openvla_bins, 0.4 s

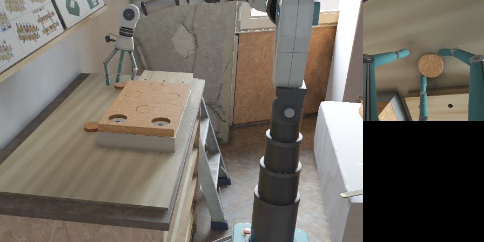R -269 -158 1874, -21 94 28, 78 -1 63, 74, tips 0 -43 199, 38 21 199, -38 21 200. Base. Camera 690, 1 -90 -43

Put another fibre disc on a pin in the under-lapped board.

128 128 128 128 128 128 98 128 131 128 125 127 128 131 127 128 128 128 128
